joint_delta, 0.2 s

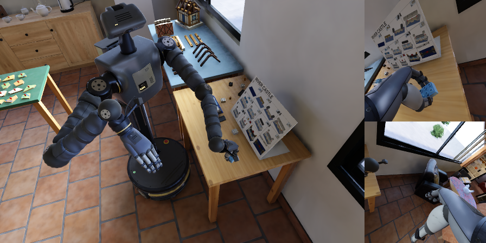R joints 63 68 -30 123 72 -98 43, 468 -320 420, 0 0 -100, 100 0 0, 96, tips 15 -12 123, 21 106 124, 4 106 125, -13 107 122, -28 104 102. L joints 62 -5 -76 42 30 -103 127, 615 69 80, 0 0 -100, -15 -99 0, 27, tips 15 -24 124, 23 -66 125, 7 -65 126, -10 -42 56, -22 -42 51. Torso joints 705. Base. Camera 893 -542 1075, -48 48 -73, 76 64 -8

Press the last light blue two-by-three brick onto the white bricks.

R505493497498497494502500 L500505501505500499500486t501486497i499506499m499508497r500500500l500500500 B500500548
